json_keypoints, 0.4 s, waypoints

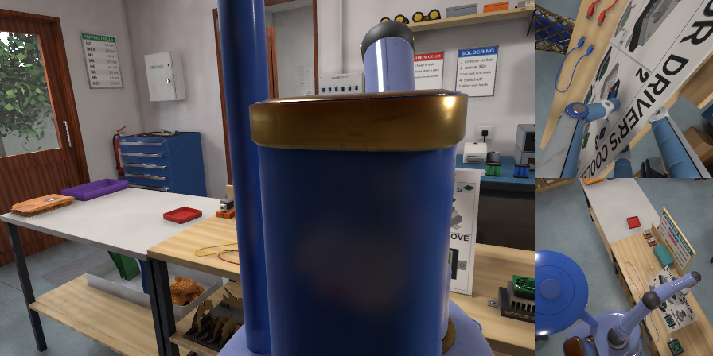R 565 98 226, -18 0 -98, 98 -2 -18, 0, tips 0 -14 144, 5 0 145, -5 0 145. Base. Camera -402 -69 485, 84 49 -24, 49 -87 -6
{"arm": {"points": [585.7, 98.5, 343.7, 554.7, 98.5, 227.3, 574.4, 98.1, 223.8], "thumb": [0.0, -14.2, 144.3], "index": [5.0, -0.3, 144.7], "middle": [-4.6, -0.3, 144.8]}, "base": [0.0, 0.0, 0.000]}

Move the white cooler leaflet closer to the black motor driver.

{"arm": {"points": [582.7, 98.1, 346.9, 538.0, 98.3, 232.8, 587.0, 97.4, 224.4], "thumb": [0.0, 8.4, 130.5], "index": [-25.3, -14.4, 116.6], "middle": [26.6, -14.5, 116.6]}}
